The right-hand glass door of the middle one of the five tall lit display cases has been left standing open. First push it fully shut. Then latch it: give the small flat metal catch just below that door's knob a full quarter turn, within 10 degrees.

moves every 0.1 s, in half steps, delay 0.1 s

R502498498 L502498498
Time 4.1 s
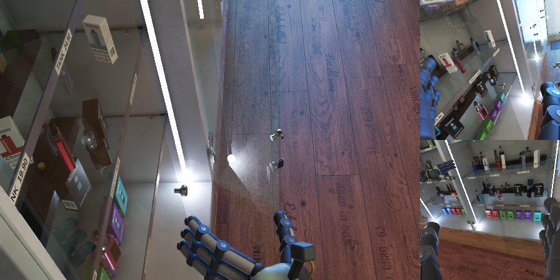C549 R623653458407514465467513593126t500425645i523574647m500574647r477574647e745676443 L496658346455506589582542539126t500576645i523426647m500426647r477426647e591683253

L505502505t500496500i500504500m500504500r500504500
L512510513t500492500i500508500m500508500r500508500
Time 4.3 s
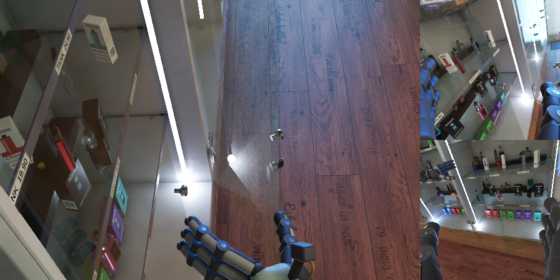C549 R623653458407515465467513593126t500425645i523574647m500574647r477574647e745676443 L496659346455506589582542539126t500575645i523427647m500427647r477427647e591683253

L523520527t500490500i500510500m500510500r500510500
L533528541498500502500t500489500i500510500m500510500r500510500
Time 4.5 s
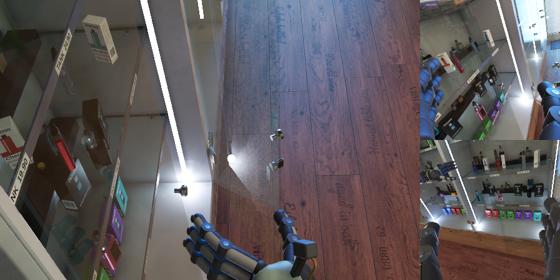C549 R623653458407515465467513593126t500425645i523574647m500574647r477574647e745676443 L498661349455506589582542539117t500569645i523434647m500434647r477434647e592685254

L546538558493502503500t500491500i500510500m500510500r500510500
L559546575491502506500t500492500i500511500m500511500r500511500
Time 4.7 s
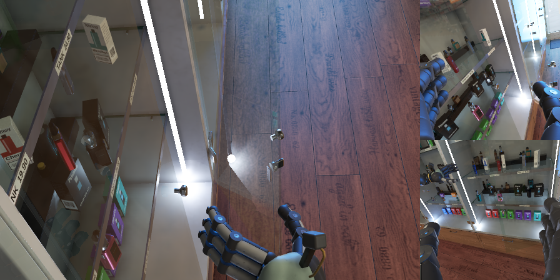C549 R623653458407515465467513593126t500425645i523574647m500574647r477574647e745676443 L502665355455508589582544537106t500563645i523440647m500440647r477440647e594687256

L565550584486504507500t500494500i500511500m500511500r500511500
L570550589480506510500t500494500i500511500m500511500r500511500
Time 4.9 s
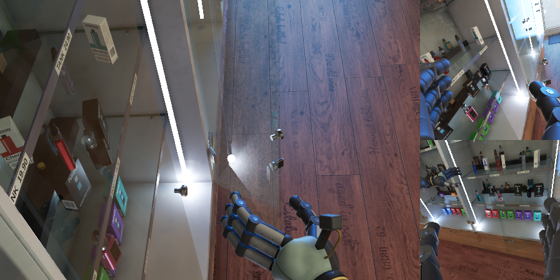C549 R623653458407515465467513593126t500425645i523574647m500574647r477574647e745676443 L509670365456511589581548535095t500559646i523446647m500446647r477446647e597690259

L571552594475508513500t500494500i500511500m500511500r500511500
L570548591470508517500t500493499i500511500m500511500r500511500
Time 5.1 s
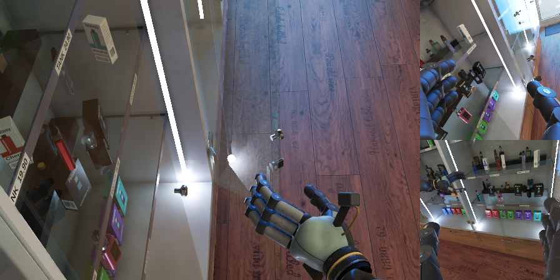C549 R623653458407515465467513593126t500425645i523574647m500574647r477574647e745676443 L517676375457517589579554528086t500556646i523453647m500453647r477453647e596692262

L569548595464512519500t500492499i500512500m500512500r500512500
L566546597460514525500t500490500i500512500m500512500r500512500
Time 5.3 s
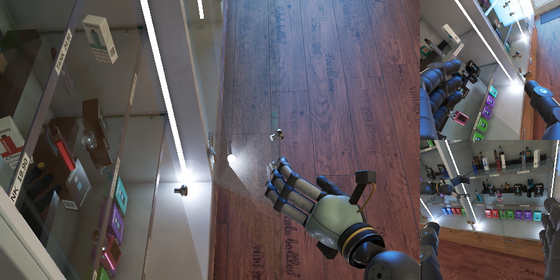C549 R623653458407515465467513593126t500425645i523574647m500574647r477574647e745676443 L524681386459525588576563517075t500552645i523459647m500459647r477459647e593695266

L560546600455518530500t500490500i500512500m500512500r500512500
L555548601449520533500t500490500i500512500m500512500r500512500
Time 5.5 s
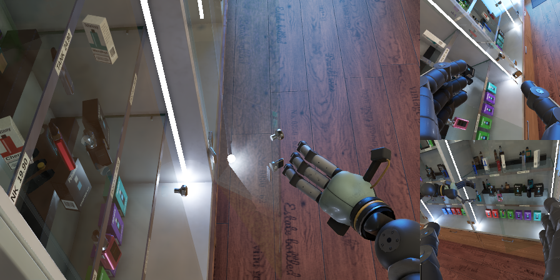C549 R623653458407515465467513593126t500425645i523574647m500574647r477574647e745676443 L531687397461535585569573502063t500547645i523466647m500466647r477466647e587697274

L544546598446522538500t500490500i500512500m500512500r500512500
L536544597445522542500t500490500i500511500m500511500r500511500
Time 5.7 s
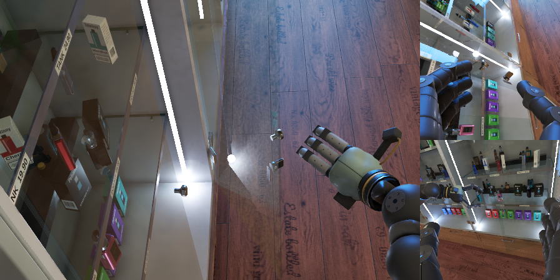C549 R623653458407515465467513593126t500425645i523574647m500574647r477574647e745676443 L535692408462546580557580482051t500542645i523473647m500473647r477473647e578700284

L524542593442522544500t500489500i500506500m500506500r500506500
L511540586442522544500t500488500i500504500m500504500r500504500
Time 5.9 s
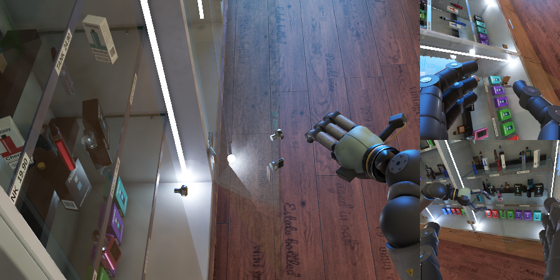C549 R623653458407515465467513593126t500425645i523574647m500574647r477574647e745676443 L538697418459555573542582461040t500536645i523479647m500479647r477479647e571700298

L498540581440522543500t500488500
L486542579440518543500t500488500
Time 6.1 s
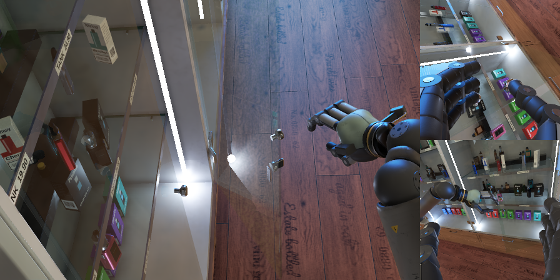C549 R623653458407515465467513593126t500425645i523574647m500574647r477574647e745676443 L538702427455563563524576440032t500530645i523480647m500480647r477480647e563698311

L471540576438516543500t500494498i500504499m500504499r500504499
L453540570437512540500t500498500i500501500m500501500r500501500
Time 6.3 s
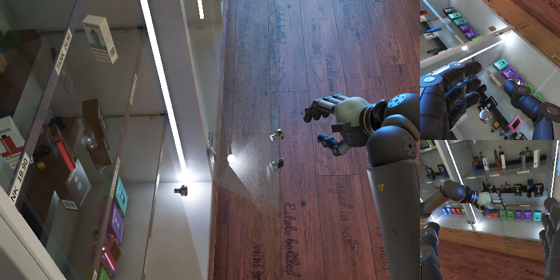C549 R623653458407515465467513593126t500425645i523574647m500574647r477574647e745676443 L535707436447568550508563423025t500524645i523481647m500481647r477481647e555692324

L445536562440508535500t500497500
L430534553441502531500t500494498i500502499m500502499r500502499
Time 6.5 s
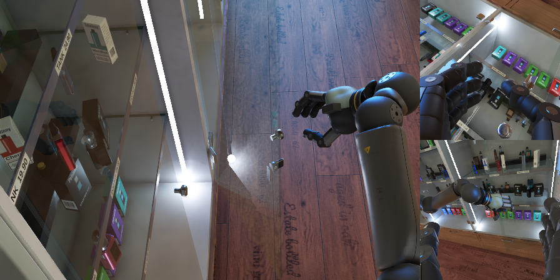C549 R623653458407515465467513593126t500425645i523574647m500574647r477574647e745676443 L529711443439570536498544410024t500524645i523482647m500482647r477482647e552686338

L425530538451498523500t500487496i500506498m500506498r500506498
L432522523463498513500t500499500i500499500m500499500r500499500
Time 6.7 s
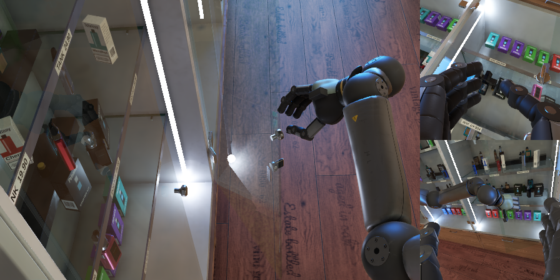C549 R623653458407514465467513593126t500425645i523574647m500574647r477574647e745676443 L521715448432570522495525403017t500519643i523484646m500484646r477484646e551678349

L441516509474498507500
L453510499485498505500
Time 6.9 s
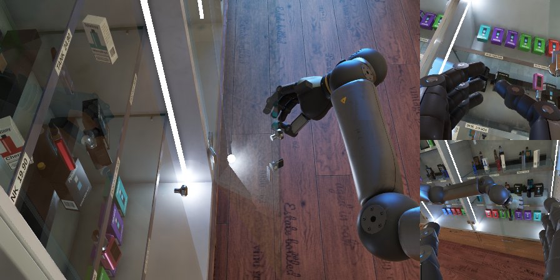C549 R623653458407514465467513593126t500425645i523574647m500574647r477574647e745676443 L514717450429570514495514401017t500518644i523483646m500483646r477483646e550674355

L461506490491498502500
L465502483496498501500
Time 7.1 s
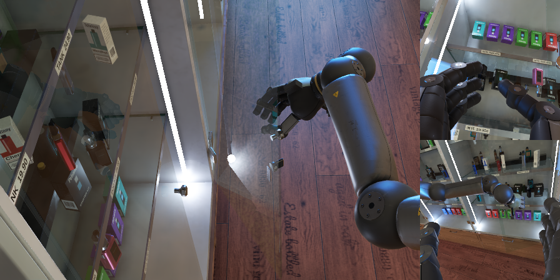C549 R623653458407514465467513593126t500425645i523574647m500574647r477574647e745676443 L510718449428569511495510401021t500520645i523481646m500481646r477481646e550672357

L464500477500498502500
L464500475501496504500
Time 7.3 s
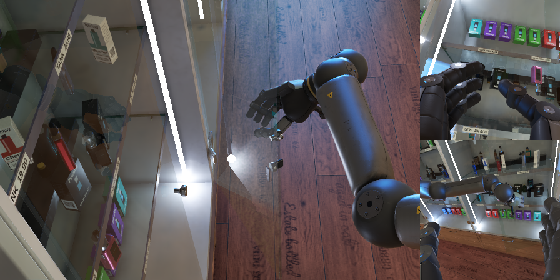C549 R623653458407514465467513593126t500425645i523574647m500574647r477574647e745676443 L506718447428569509496510401021t500520644i523481647m500481647r477481647e548671355

L459502471500496510500
L453502470497498516500
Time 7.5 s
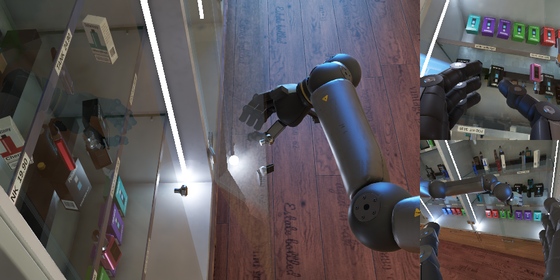C549 R623653458407514465467513593126t500425645i523574647m500574647r477574647e745676443 L501719445425566508497509400021t500520644i523481647m500481647r477481647e546669353

L447502469496498520500t500501501
L443504470497496526500
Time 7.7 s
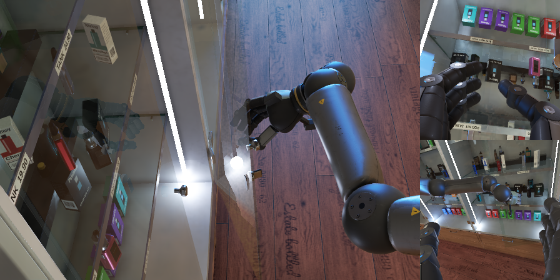C549 R623653458407514465467513593126t500425645i523574647m500574647r477574647e745676443 L496719442421561507497508400021t500520645i523481647m500481647r477481647e543667352

L444504473497496528500
L447504477495498526500
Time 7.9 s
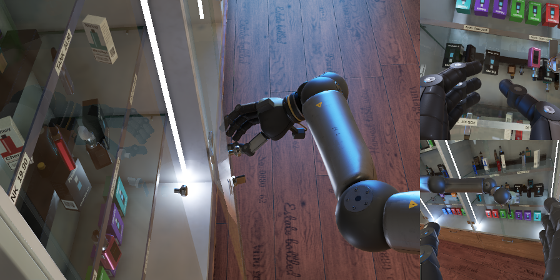C549 R623653458407514465467513593126t500425645i523574647m500574647r477574647e745676443 L489720439415552504498506400022t500521645i523481647m500481647r477481647e541663352

L451504480493498523500
L458502486496496520500
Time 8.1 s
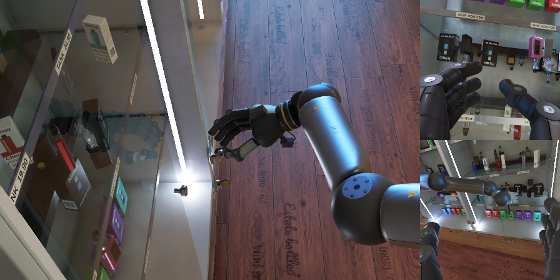C549 R623653458407514465467513593126t500425645i523574647m500574647r477574647e745676443 L484721437410544502499503400022t500521645i523481647m500481647r477481647e540660353

L464500489497496516500
L469500492498498510500
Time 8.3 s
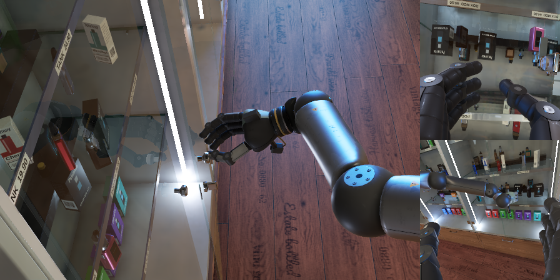C549 R623653458407514465467513593126t500425645i523574647m500574647r477574647e745676443 L479721436408539500500502400022t500521645i523481647m500481647r477481647e541659356

L471500492498498508500
L474500495499498506500
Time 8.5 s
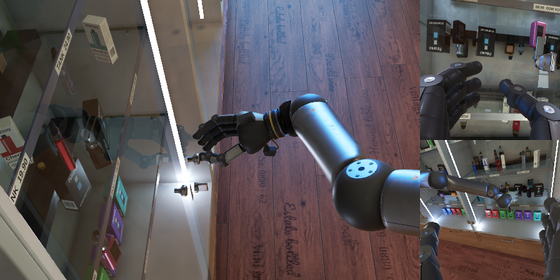C549 R623653458407514465467513593126t500425645i523574647m500574647r477574647e745676443 L476721436407536499501501400022t500521645i523481647m500481647r477481647e541659357

L478498496499498504500
L482498496500498502500
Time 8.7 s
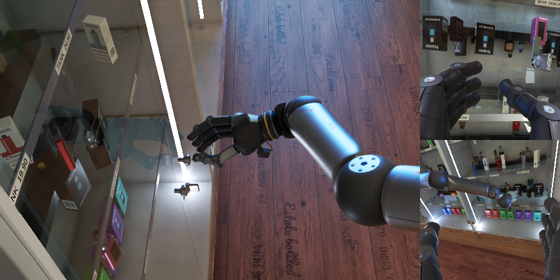C549 R623653458407514465467513593126t500425645i523574647m500574647r477574647e745676443 L474721436406534498502501400022t500521645i523481647m500481647r477481646e542658359

L485498495
L487498491500498500500
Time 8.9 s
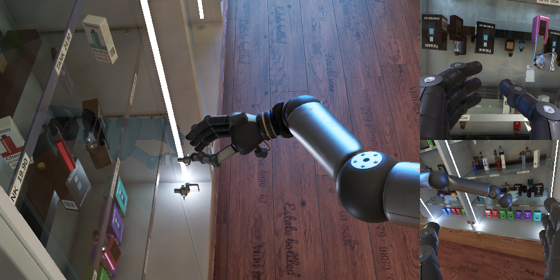C549 R623653458407514465467513593126t500425645i523574647m500574647r477574647e746676443 L473722436406534499502500400022t500521645i523481647m500481647r477483645e543658360

hold
L489498492r500497502
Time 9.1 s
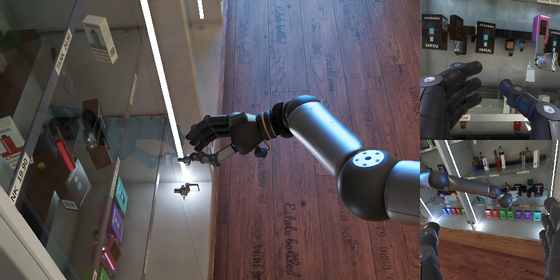C549 R623653458407514465467513593126t500425645i523574647m500574647r477574647e745676443 L473722436406534498502500400022t500521645i523481647m500481647r477483645e543658360

hold
Lr500496503
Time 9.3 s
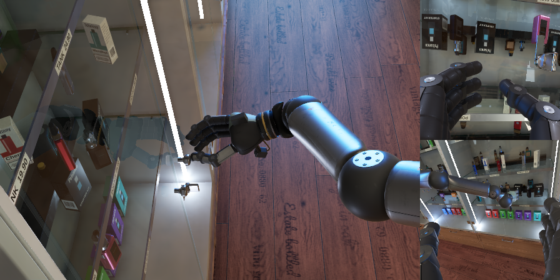C549 R623653458407514465467513593126t500425645i523574647m500574647r477574647e745676443 L473722436406534499502500400022t500521645i523481647m500481647r477483645e543658360

L494498489
L502498488r500495503
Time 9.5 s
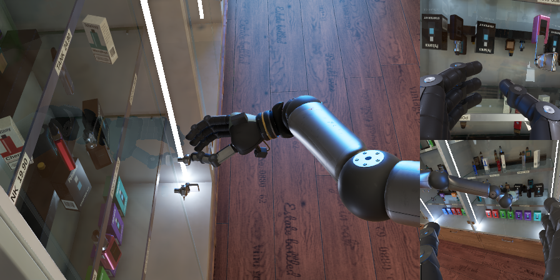C549 R623653458407514465467513593126t500425645i523574647m500574647r477574647e745676443 L473721436406534498502500400022t500521645i523481647m500481647r477482646e543658359

L516504479501498504500
L535512468500500508500
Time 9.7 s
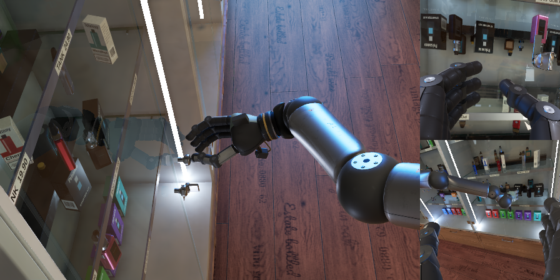C549 R623653458407514465467513593126t500425645i523574647m500574647r477574647e745676443 L475722434405532498502501400022t500521645i523481647m500481647r477479648e542659358

L541520459499504516500r500501500
R503498496 L534522450499506524500r500502499
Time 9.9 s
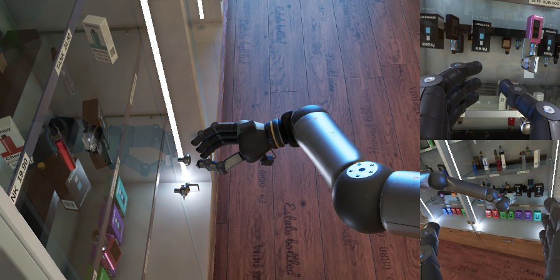C549 R623653458407515465467513593126t500425645i523574647m500574647r477574647e745676443 L479724430404527499501500400022t500521645i523481647m500481647r477479648e540660354

L521524445500506531500
L509526447500506533500
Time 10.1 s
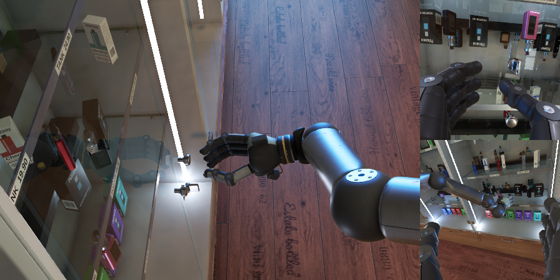C549 R623653458407514465467513593126t500425645i523574647m500574647r477574647e745676443 L481727424401516502499500400022t500521645i523481647m500481647r477480647e540660353

L494524456500506529500
L481518464500506520500t500499499r500501499
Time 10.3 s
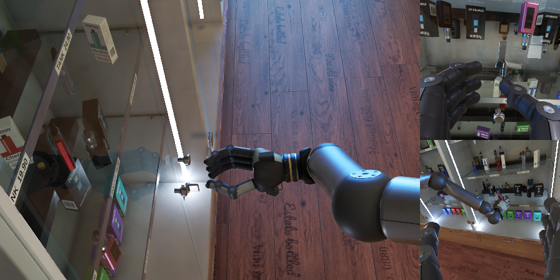C549 R623653458407514465467513593126t500425645i523574647m500574647r477574647e745676443 L481729419400505504496500400022t500521645i523481647m500481647r477480647e541661354

L472508476500504512500t500495500i500504500m500504500r500505500
L470502486t500494500i500505500m500505500r500505500
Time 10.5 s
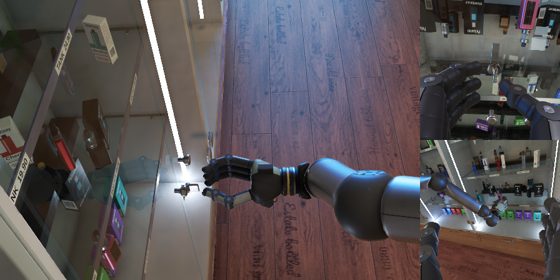C549 R623653458407514465467513593126t500425645i523574647m500574647r477574647e745676443 L478731417400500506494499400021t500520645i523482647m500482647r477482647e541662354

L474500495t500495500i500505500m500505500r500505500
L480500498t500494500i500505500m500505500r500506500
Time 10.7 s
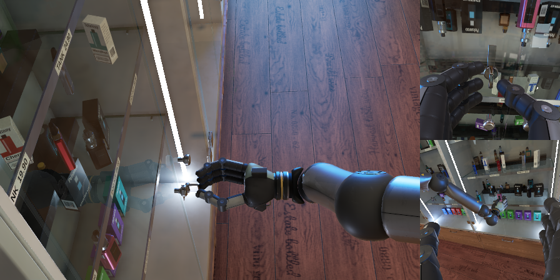C549 R623653458407514465467513593126t500425645i523574647m500574647r477574647e745676443 L475731416400500505495499400014t500516645i523485647m500485647r477485647e542662355

L486498497t500494500i500505500m500505500r500505500
L495498497i500505500m500505500r500505500
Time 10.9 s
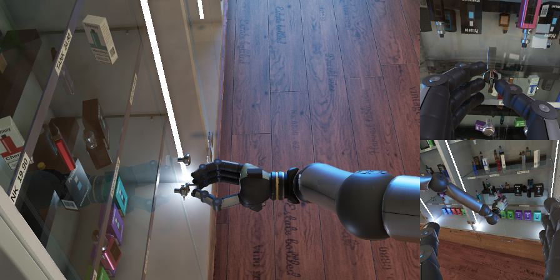C549 R623653458407514465467513593126t500425645i523574647m500574647r477574647e745676443 L473731417400500505495499400008t500513645i523488647m500488647r477488647e542662355

Lt500494500i500505500m500505500r500506500
Lt500499500i500505500m500505500r500506500
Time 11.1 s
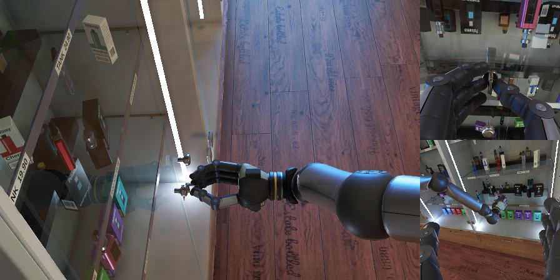C549 R623653458407514465467513593126t500425645i523574647m500574647r477574647e745676443 L473731416400500505495499400004t500512645i523491647m500490647r477491647e542662355

Li500505500m500501500r500505500
Lt500493497i500502499m500504499r500502499
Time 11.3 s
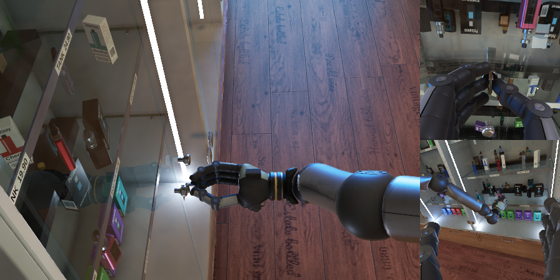C549 R623653458407514465467513593126t500425645i523574647m500574647r477574647e745676443 L473731416400500505495499400004t500512646i523493647m500491647r477494647e542662355

L500498498492500500500t500483492i500506497m500508496r500506496
L500498498475500501500t500475486i500509494m500513493r500510494
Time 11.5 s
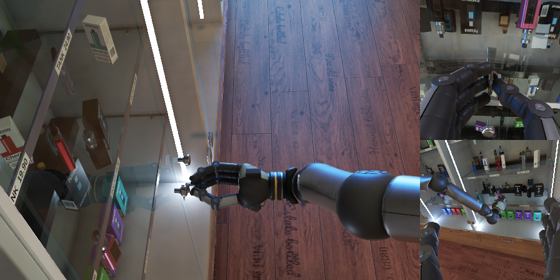C549 R623653458407514465467513593126t500425645i523574647m500574647r477574647e745676443 L473731416400500505495497400002t500510645i523495646m500491647r477496646e542662355

L500498500453498503500t500476486i500509495m500514493
L502498502430498502500i500507497m500516493r500506497
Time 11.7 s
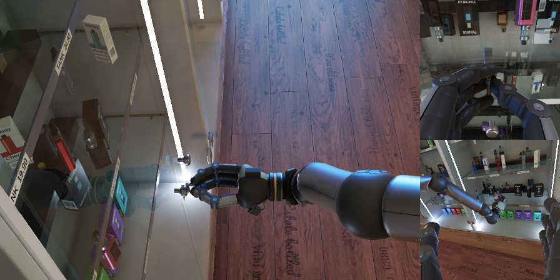C549 R623653458407514465467513593126t500425645i523574647m500574647r477574647e745676443 L473731416400500505495480402000t500507644i523501642m500489647r477503642e542662356

L503498505412498503500t500479488i500503499m500518492e518498530
L503498505397498504500
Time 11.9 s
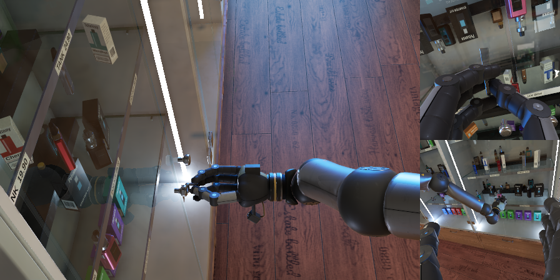C549 R623653458407514465467513593126t500425645i523574647m500574647r477574647e745676443 L473731416400500505496450413000t500507644i523504641m500489647r477505641e544662358

L503498505395498504500
L504500503393498503500
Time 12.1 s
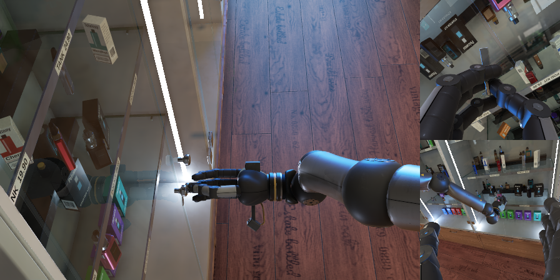C549 R623653458407514465467513593126t500425645i523574647m500574647r477574647e745676443 L473731416400500506497421438000t500507644i523504641m500489647r477505641e546662361

L504500503393496503500
L504500503397496504500
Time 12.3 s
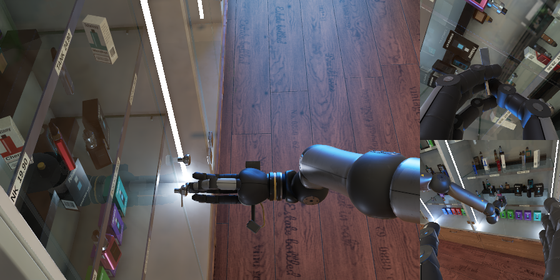C549 R623653458407514465467513593126t500425645i523574647m500574647r477574647e745676443 L473731416400500505498404473000t500507644i523504641m500489647r477505641e549662365

L504500501411498505500
L504500501430498502500e512506511
